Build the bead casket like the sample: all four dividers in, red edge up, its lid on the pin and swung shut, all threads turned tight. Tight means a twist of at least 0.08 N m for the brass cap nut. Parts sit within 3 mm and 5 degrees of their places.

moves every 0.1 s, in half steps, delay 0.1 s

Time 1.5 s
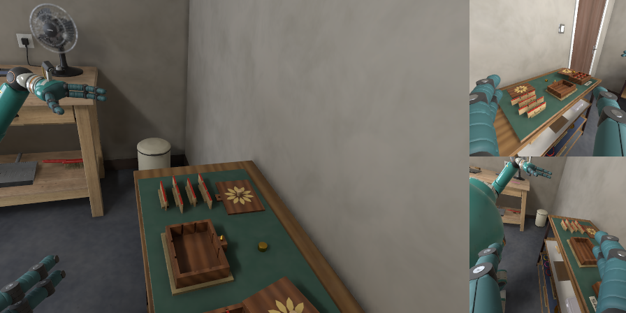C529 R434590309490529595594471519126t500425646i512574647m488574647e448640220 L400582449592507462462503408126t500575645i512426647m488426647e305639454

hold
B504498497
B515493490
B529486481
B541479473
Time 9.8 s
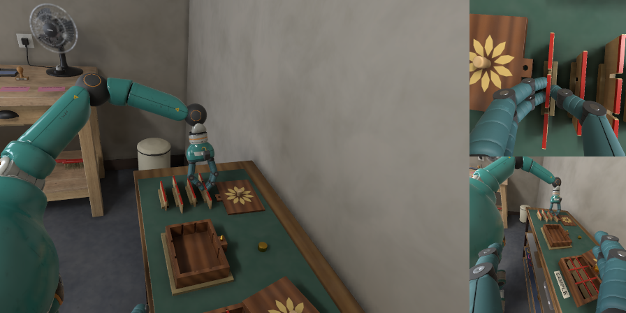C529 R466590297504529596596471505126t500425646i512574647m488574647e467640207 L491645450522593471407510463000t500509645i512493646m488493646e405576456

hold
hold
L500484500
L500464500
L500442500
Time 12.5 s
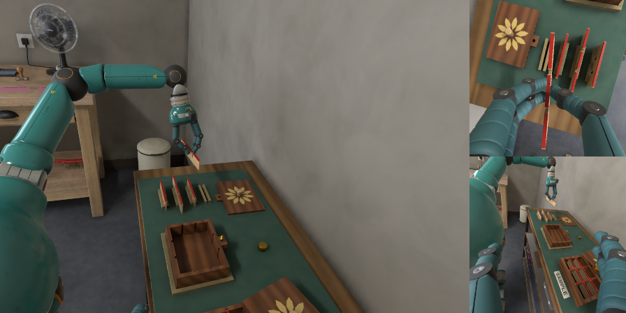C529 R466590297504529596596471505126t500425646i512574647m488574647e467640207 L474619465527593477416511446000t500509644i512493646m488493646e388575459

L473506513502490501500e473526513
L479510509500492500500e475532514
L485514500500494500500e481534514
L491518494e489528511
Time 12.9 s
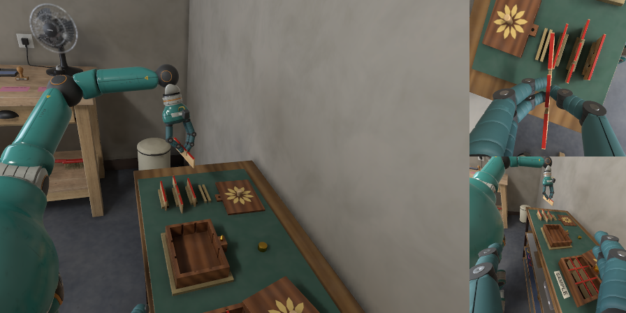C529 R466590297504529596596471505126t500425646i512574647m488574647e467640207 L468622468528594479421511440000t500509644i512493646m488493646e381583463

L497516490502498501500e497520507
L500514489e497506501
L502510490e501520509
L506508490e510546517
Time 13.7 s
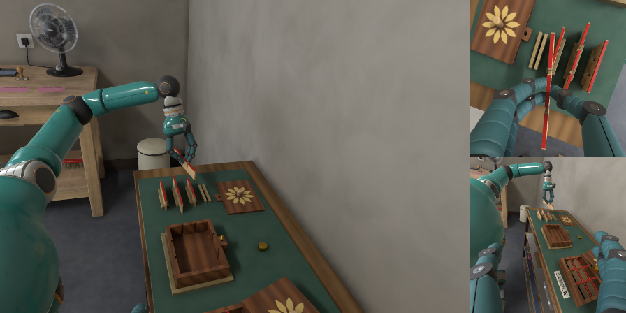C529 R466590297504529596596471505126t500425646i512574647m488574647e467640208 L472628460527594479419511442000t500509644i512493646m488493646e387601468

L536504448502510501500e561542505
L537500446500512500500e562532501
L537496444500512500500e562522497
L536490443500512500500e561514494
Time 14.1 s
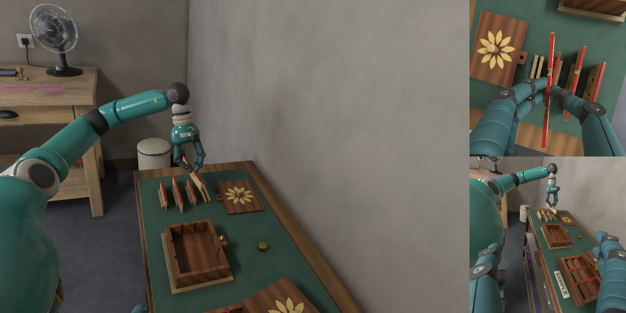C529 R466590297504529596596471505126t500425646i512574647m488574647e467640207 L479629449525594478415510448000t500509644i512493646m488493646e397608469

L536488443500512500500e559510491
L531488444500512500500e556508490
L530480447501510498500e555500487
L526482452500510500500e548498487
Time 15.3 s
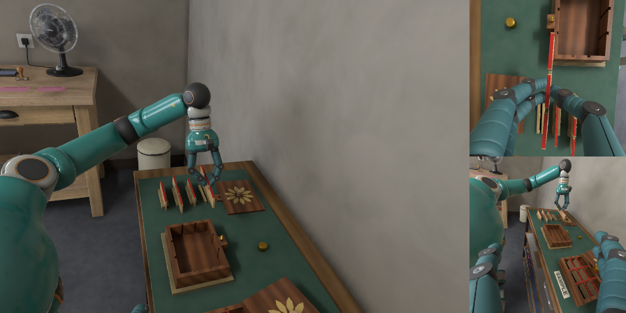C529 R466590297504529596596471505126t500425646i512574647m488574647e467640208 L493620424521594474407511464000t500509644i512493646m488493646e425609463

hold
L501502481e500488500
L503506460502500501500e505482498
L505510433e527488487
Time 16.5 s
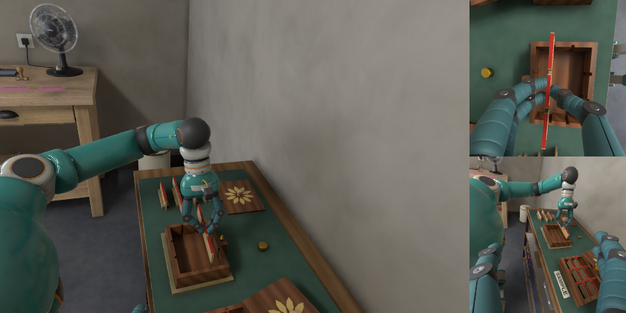C529 R466590297504529596596471505126t500425646i512574647m488574647e467640207 L496629386519596478407510464000t500509644i512493646m488493646e444609451

hold
hold
L500500500
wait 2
L499504504500498500500
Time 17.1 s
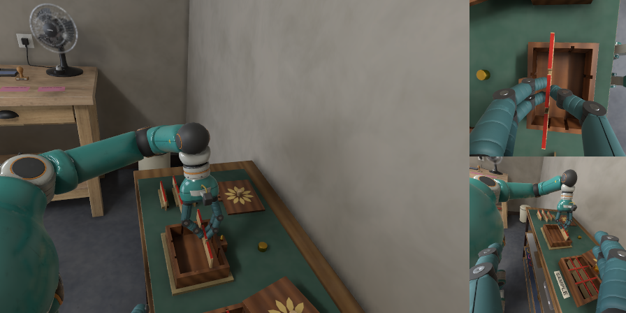C529 R466590297504529596596471505126t500425646i512574647m488574647e467640207 L496631385519596478407510464000t500509644i512493646m488493646e445610451

L497508507497494501500
L497510507
L497510503
L498508499
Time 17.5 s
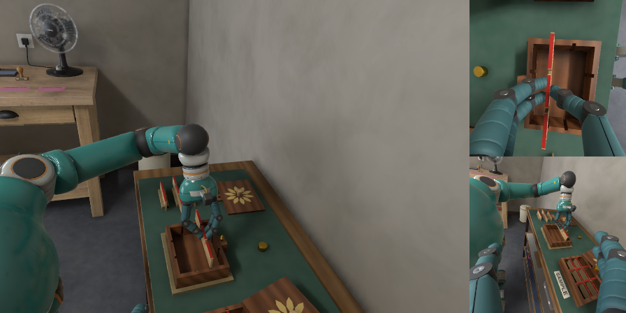C529 R466590297504529596596471505126t500425646i512574647m488574647e467640207 L495633386519595477408510462000t500509644i512493646m488493646e443611452

L501508498
L501506498498500499500
L500506500494500498500
L499506502493498497500
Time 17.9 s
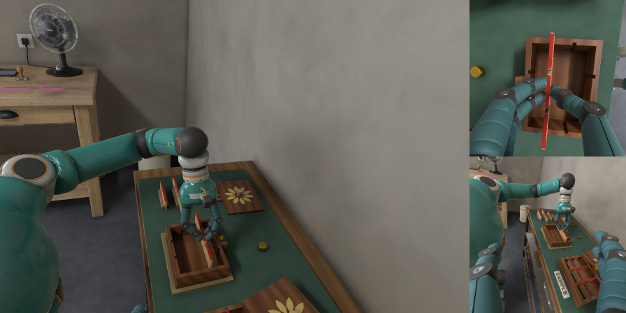C529 R466590297504529596596471505126t500425646i512574647m488574647e467640207 L495635386520595477408510462000t500509644i512493646m488493646e443612452

L499508502493500497500
L499510504493500497500
L499510504494500498500
hold
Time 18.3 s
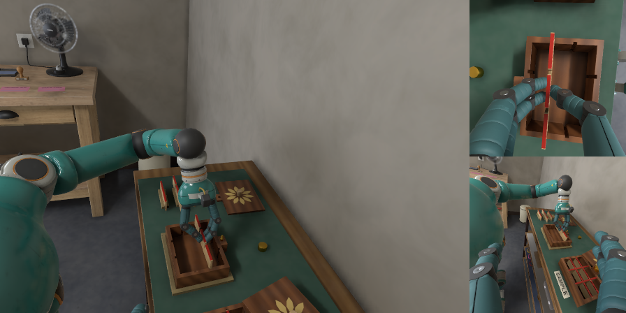C529 R466590297504529596596471505126t500425646i512574647m488574647e467640207 L495637387522593471409510461000t500509644i512493646m488493646e439615455

L500502500
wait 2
L500508500
L500518500
L500522500
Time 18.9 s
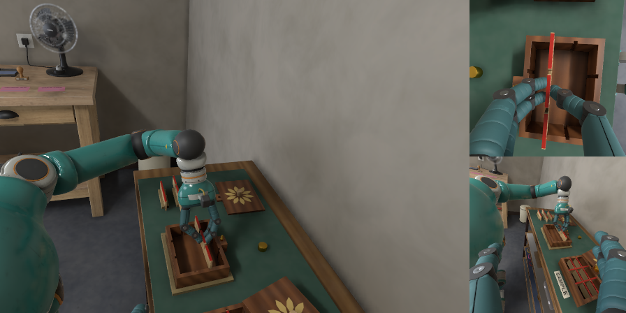C529 R466590297504529596596471505126t500425646i512574647m488574647e467640207 L495638387522593471409510461000t500509644i512493646m488493646e439616455

L500522500
L498522499
L498518499t500485493i500513494m500512495
L500510500t500495498i500505498m500504498
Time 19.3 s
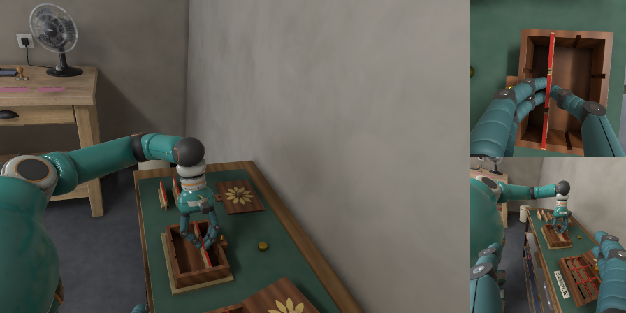C529 R466590297504529596596471505126t500425646i512574647m488574647e467640207 L495643387522593471409510461000t500509644i512493646m488493646e438618455

Lt500501500i500499500m500499500
Lt500502500i500498500m500498500
Lt500503500i500497500m500497500
Lt500504500i500496500m500496500
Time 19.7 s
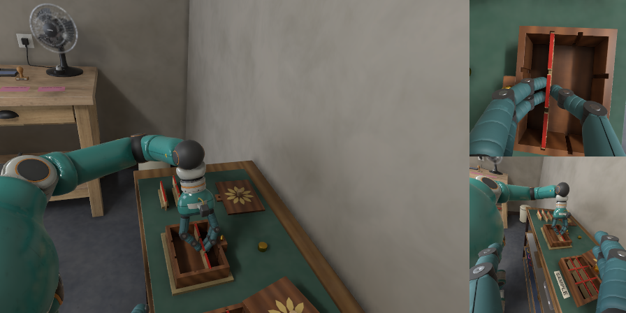C529 R466590297504529596596471505126t500425646i512574647m488574647e467640207 L495644387522593471409510461003t500511645i512491647m488491646e437619455

hold
Lt500502500i500496500m500496500
hold
Lm500496500
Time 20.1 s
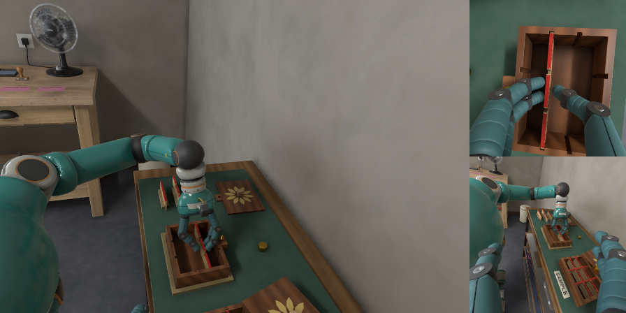C529 R466590297504529596596471505126t500425646i512574647m488574647e467640207 L495644387522593471409510461010t500515645i512487647m488488646e437619455

hold
hold
L502484501m500496501
L500466504m500495501
L492450520m500498501
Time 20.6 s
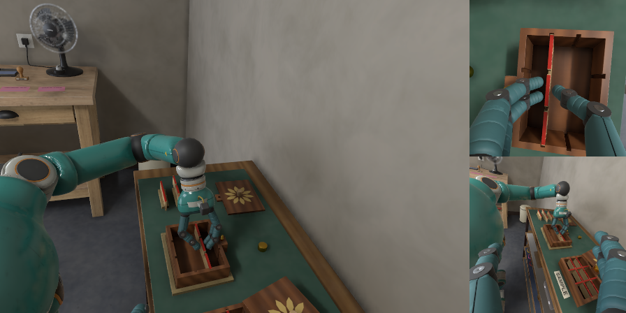C529 R466590297504529596596471505126t500425646i512574647m488574647e467640207 L495641387522593471409510461012t500515645i512486647m488485646e438618455

L482444540t500501500
L472462564m500501500
L464486580502502501500
L460498590
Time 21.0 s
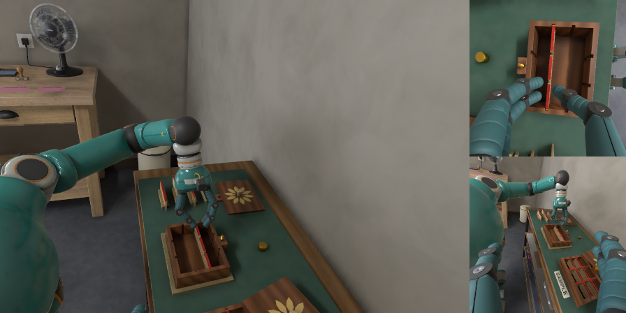C529 R466590297504529596596471505126t500425646i512574647m488574647e467640207 L490632397522593471409510461013t500515645i512486647m488484647e432613459

L459500591
L459502591502502501500e406480529
L460502590e405468522
L460500590
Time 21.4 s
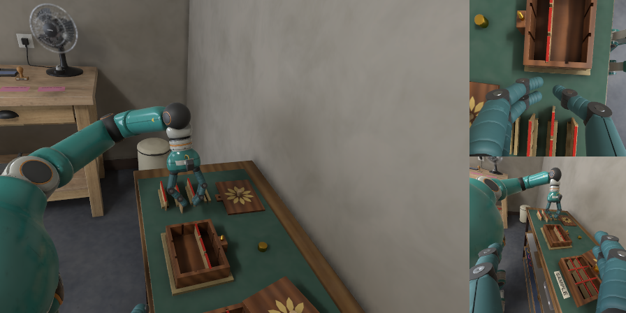C529 R466590297504529596596471505126t500425646i512574647m488574647e467640208 L481632417522593472408510462013t500516645i512486647m488484646e412610467

L460500590502502501500
L461504586
L467508577
L476514555
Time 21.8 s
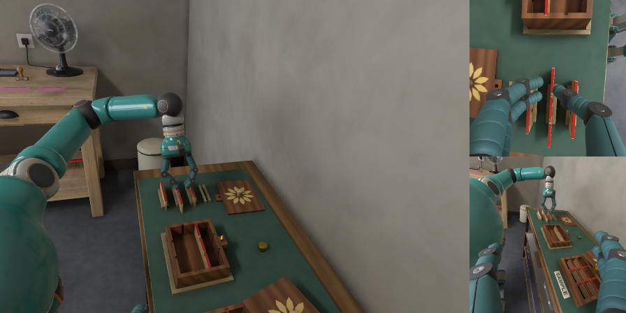C529 R466590297504529596596471505126t500425646i512574647m488574647e467640208 L472633436522594472408511463013t500516645i512486647m488484646e393602469

L486518531
L495512513
L499504504
hold
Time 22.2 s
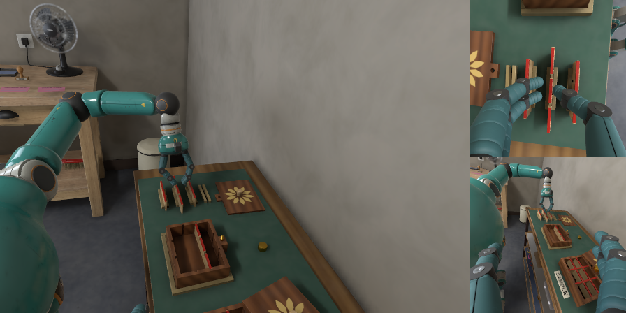C529 R466590297504529596596471505126t500425646i512574647m488574647e467640207 L470635442522594473408511463013t500516645i512486647m488484646e385595467

hold
L497512501
L496526505
L493534506500498500500
L494538504
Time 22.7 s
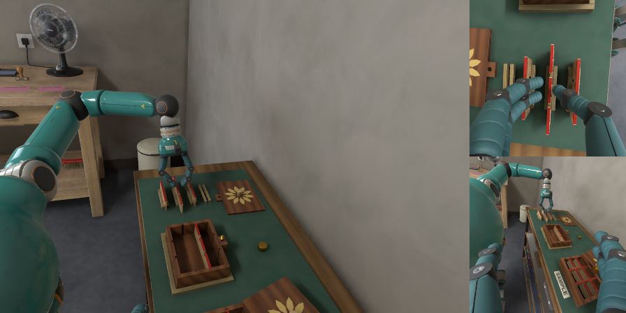C529 R466590297504529596596471505126t500425646i512574647m488574647e467640208 L469638443522594473408511463013t500516645i512486647m488484646e383594467

L497532503
L499524502
L500512500
hold
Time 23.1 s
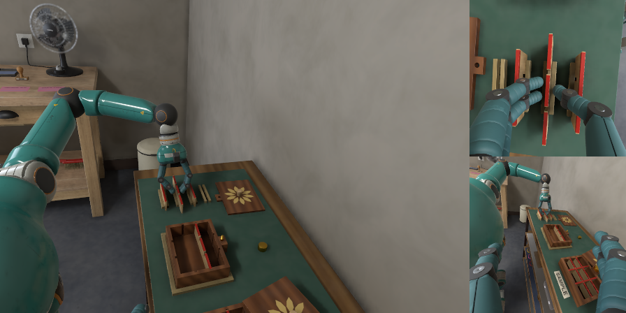C529 R466590297504529596596471505126t500425646i512574647m488574647e467640207 L469645444522594473408511463013t500516645i512486647m488484646e382592466

hold
L500500500t500497500i500504500m500504500
Lt500496500i500505500m500505500
Li500505500
Lt500496500i500505500m500505500
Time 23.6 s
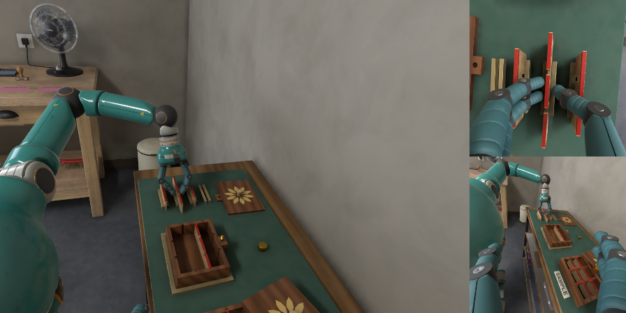C529 R466590297504529596596471505126t500425646i512574647m488574647e467640207 L469645444522594473408511463009t500514645i512488647m488487647e382592466

Lt500496500i500505500m500505500
Li500505500m500505500
Lt500501500i500500499m500505500
Lt500493497i500507497m500506498
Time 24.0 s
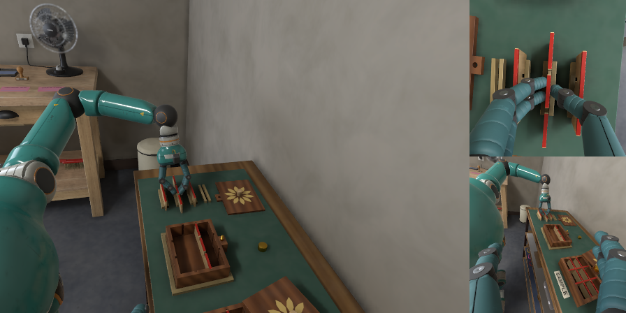C529 R466590297504529596596471505126t500425646i512574647m488574647e467640207 L469645444522594473408511463002t500511646i512492647m488491647e382592466

Lt500484492i500512494m500511494
Lt500477488i500517492m500515491
hold
Li500517492m500516492
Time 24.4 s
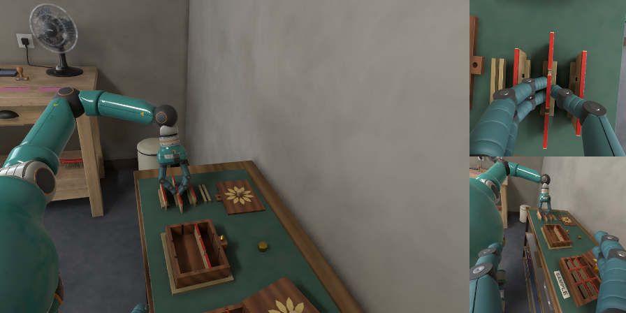C529 R466590297504529596596471505126t500425646i512574647m488574647e467640207 L469645444522594473408511463000t500510645i512493646m488493646e382592466

Lt500480489
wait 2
L500482500
L500458500
L503432493502500501500
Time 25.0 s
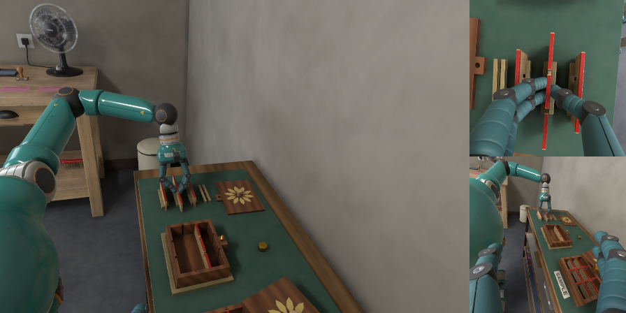C529 R466590297504529596596471505126t500425646i512574647m488574647e467640208 L469641444522594473408511463000t500509645i512493646m488493646e382592466

L508420480e534532512
L519442447502500501500
L525474415504500501500
L530492398504500501500
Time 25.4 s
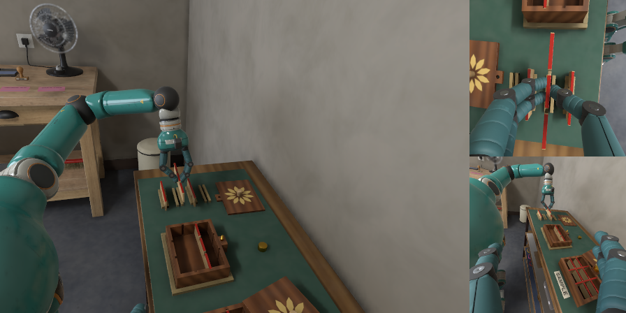C529 R466590297504529596596471505126t500425646i512574647m488574647e467640208 L471629435521594474408511463000t500509645i512493646m488493646e389598468

L532496394504500501500
L531500396504500501500
L529500395
L529500395502500501500
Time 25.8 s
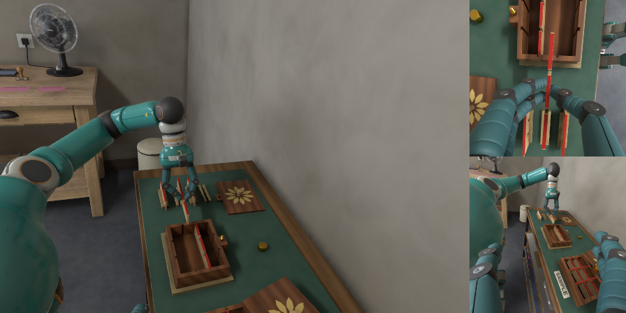C529 R466590297504529596596471505126t500425646i512574647m488574647e467640207 L479629410520595477408511463000t500509645i512493646m488493646e417608465

L530500398504500501500
L529500400
L526504409502500501500
L518512434
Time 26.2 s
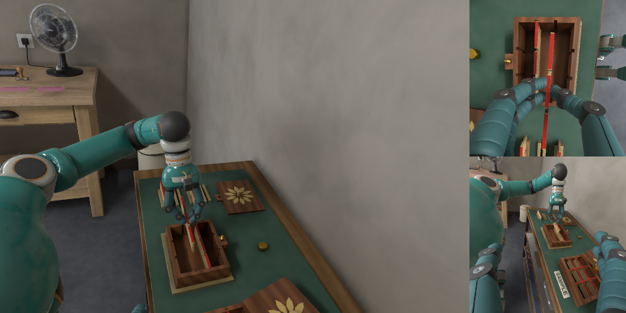C529 R466590297504529596596471505126t500425646i512574647m488574647e467640207 L485629391519596480408510463000t500509645i512493646m488493646e434609458

L511518461500500500500
L504512484
L500504496
L500500500
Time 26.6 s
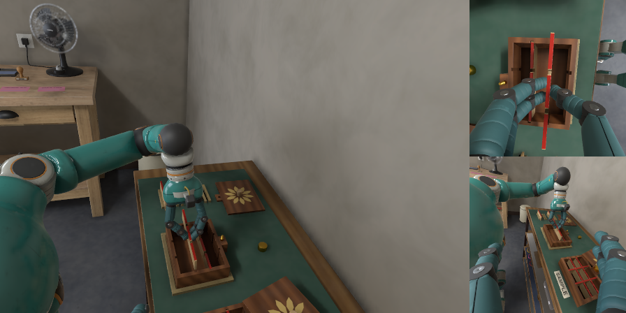C529 R466590297504529596596471505126t500425646i512574647m488574647e467640207 L487632383519596480408510463000t500509645i512493646m488493646e443610452

hold
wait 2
L502506501498498499500
L502512501496498500500
L502512501
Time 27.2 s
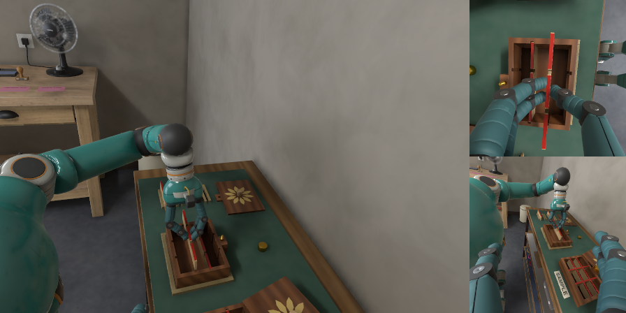C529 R466590297504529596596471505126t500425646i512574647m488574647e467640208 L487632383519596479408510462000t500509645i512493646m488493646e442611452

L501510498
L501508496498500499500
L501506498496498499500
L499506502494500498500
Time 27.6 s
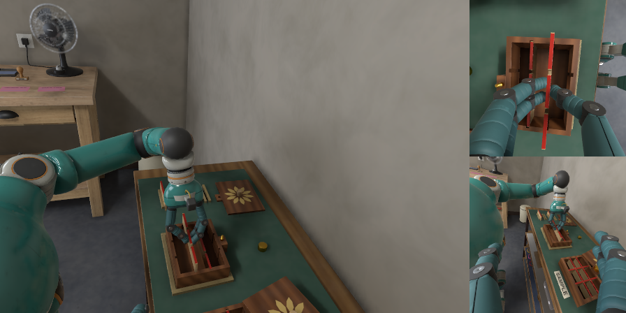C529 R466590297504529596596471505126t500425646i512574647m488574647e467640208 L487634383519596478408510462000t500509645i512493646m488493646e442613453

L499510504493500497500
L499510504491500496500
L499510504493500497500
hold
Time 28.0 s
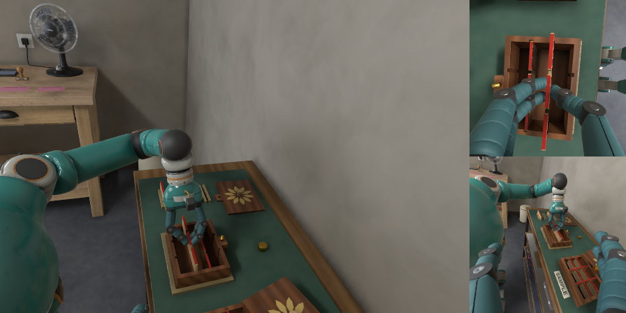C529 R466590297504529596596471505126t500425646i512574647m488574647e467640208 L487636383521594473408510461000t500509645i512493646m488493646e439615455

L499502502
hold
hold
L500508500
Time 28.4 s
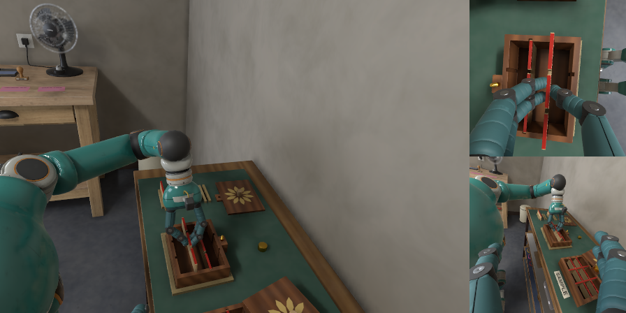C529 R466590297504529596596471505126t500425646i512574647m488574647e467640208 L487637384522593472408510461000t500509645i512493646m488493646e437616456

L500518500
L500522500
L500522500e495506502
L500522500e495504502
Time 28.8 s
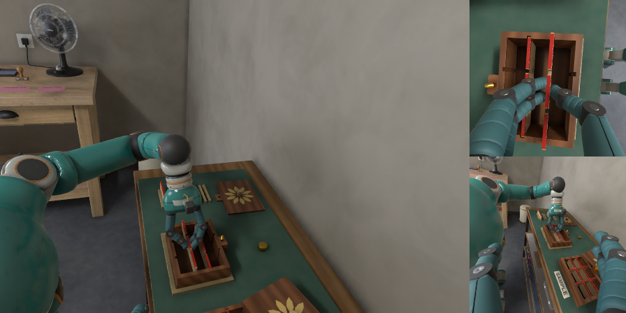C529 R466590297504529596596471505126t500425646i512574647m488574647e467640208 L487640384522593472408510461000t500509645i512493646m488493646e437618456

L500520500t500484492i500513494m500512494
Lt500495497i500504498m500504498
Lt500501500i500499500m500499500
L500500500t500502500i500498500m500498500
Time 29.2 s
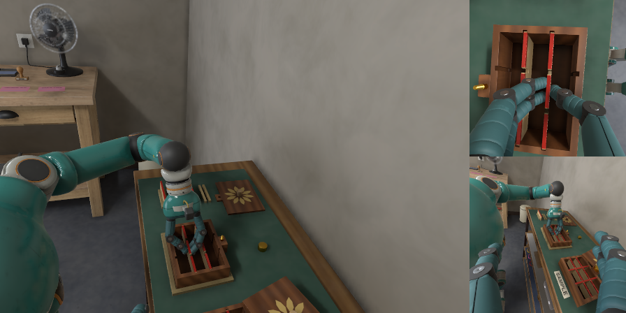C529 R466590297504529596596471505126t500425646i512574647m488574647e467640207 L487644384522593472408510461001t500510645i512492647m488492646e436619457

Lt500503500i500497500m500497500
Lt500504500i500496500m500496500
Lt500505500i500494500m500495500
Lt500503500m500495500
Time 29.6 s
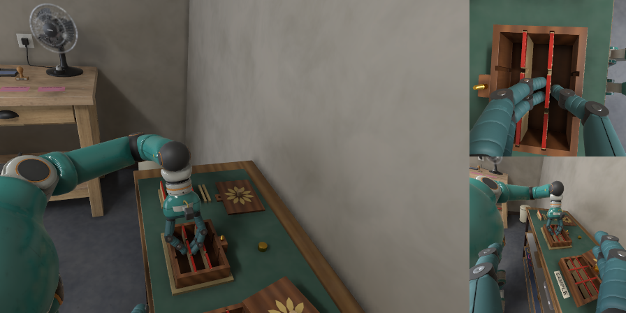C529 R466590297504529596596471505126t500425646i512574647m488574647e467640207 L487644384522593472408510461006t500513645i512489647m488490646e436619457

Lt500503501i500497500m500494501
Lm500493501
Lt500503502m500493502
Lt500504501m500492502
Lt500504501m500492502
Lt500504501m500491502
hold
L500500500t500505501m500490502
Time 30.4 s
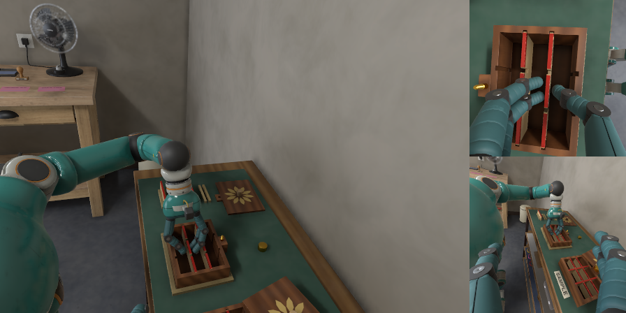C529 R466590297504529596596471505126t500425646i512574647m488574647e467640207 L487644384522593472408510461011t500515645i512485647m488488646e436619457

L500486500
L500468504m500490502
L500450522t500501500m500498501
L497444544t500498500m500504500
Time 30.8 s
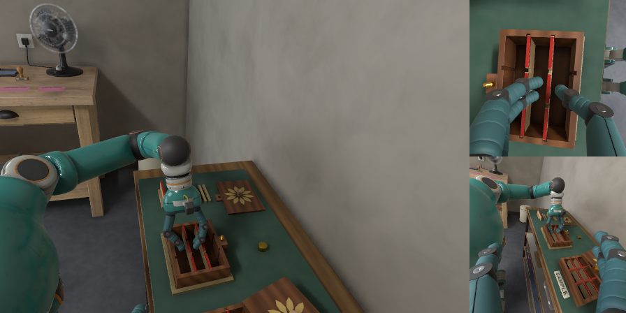C529 R466590297504529596596471505126t500425646i512574647m488574647e467640207 L487639384522593472408510461020t500519646i512485647m488479647e436617456

L493462571502500501500m500506499
L492486590t500498500
L491500598502502501500m500503499
L492500600
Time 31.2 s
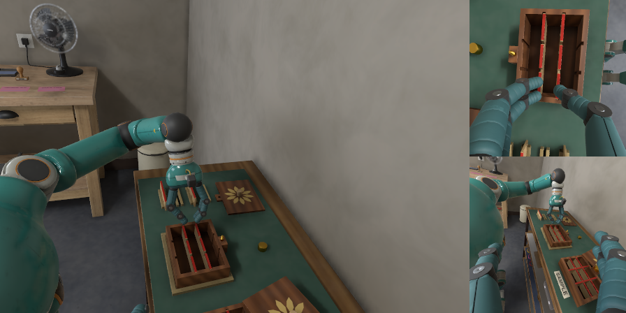C529 R466590297504529596596471505126t500425646i512574647m488574647e467640207 L485632401522594472408510461015t500517646i512485647m488484647e427613462

L490500600
L490502600502502501500
L493502598
L493502598e449480510
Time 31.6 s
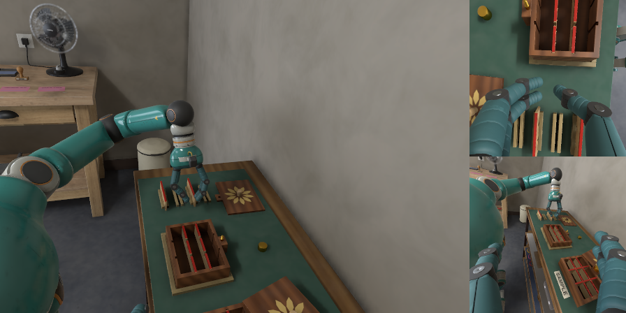C529 R466590297504529596596471505126t500425646i512574647m488574647e467640207 L483632423521594472408510463015t500517646i512485647m488485647e412611467

L491504593503500499500
L492506585
L495512561502500501500
L497518533
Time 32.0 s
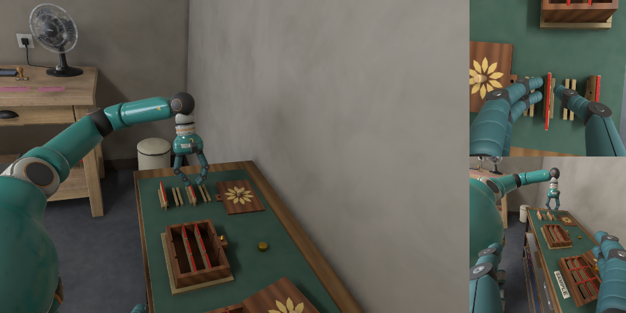C529 R466590297504529596596471505126t500425646i512574647m488574647e467640207 L481633442522594473408511463015t500517646i512485647m488485647e401607469

L499512514502500501500
hold
L500500500
hold
hold
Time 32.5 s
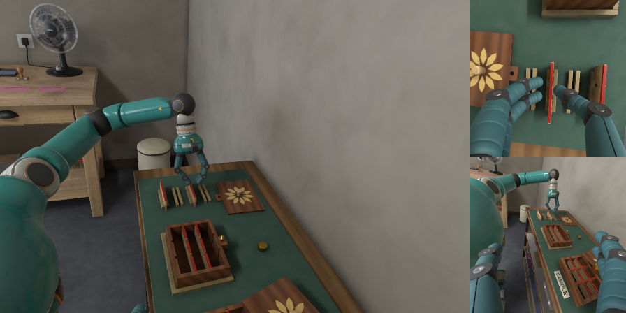C529 R466590297504529596596471505126t500425646i512574647m488574647e467640207 L481635445521594474408511463015t500517646i512485647m488485647e400607469

hold
L497512501
L496526505
L493534506500498500500
L494538504
